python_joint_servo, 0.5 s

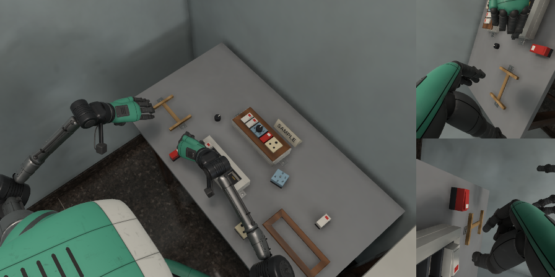R joints 43 21 -49 100 48 -48 -71, 549 74 88, 75 19 -64, -23 97 1, 23, tips 15 20 125, 15 73 125, 6 43 74, -10 40 66, -21 39 59. L joints 33 57 -15 120 61 -73 -26, 517 263 183, 34 25 -91, -59 81 0, 96, tips 15 12 123, 21 -106 124, 4 -106 125, -13 -107 122, -28 -104 102. Torso joints 247. Base. Camera 71 -231 1169, 42 21 -88, 38 -92 -5
right.servo_j([0.752, 0.360, -0.859, 1.737, 0.843, -0.831, -1.232])
right.gripper.move(0.023)
right.move_thumb(0.015, 0.020, 0.125)
right.move_index(0.015, 0.073, 0.125)
right.move_middle(0.006, 0.043, 0.074)
right.move_ring(-0.010, 0.040, 0.066)
right.move_little(-0.021, 0.039, 0.059)
left.servo_j([0.577, 1.000, -0.256, 2.087, 1.072, -1.279, -0.459])
left.gripper.move(0.096)
left.move_thumb(0.015, 0.012, 0.123)
left.move_index(0.021, -0.106, 0.124)
left.move_middle(0.004, -0.106, 0.125)
left.move_ring(-0.013, -0.107, 0.122)
left.move_little(-0.028, -0.104, 0.102)
torso.move(0.247)
base.move(0.000, 0.000, 0.000)

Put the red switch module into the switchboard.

right.servo_j([0.627, 0.146, -0.920, 1.781, 0.105, -0.993, -0.656])
right.gripper.move(0.022)
right.move_thumb(0.015, 0.021, 0.125)
right.move_index(0.015, 0.072, 0.125)
right.move_little(-0.021, 0.040, 0.059)
left.servo_j([0.575, 1.000, -0.256, 2.087, 1.072, -1.278, -0.460])
